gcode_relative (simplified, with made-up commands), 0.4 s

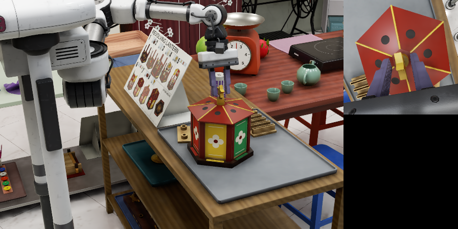R 658 40 219, -3 -28 -96, -99 12 -1, 31. Base. Camera -50 -1342 894, 33 84 -44, 93 -38 -2

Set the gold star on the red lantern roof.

G91 G1 X-5.3 Y0.3 Z58.6
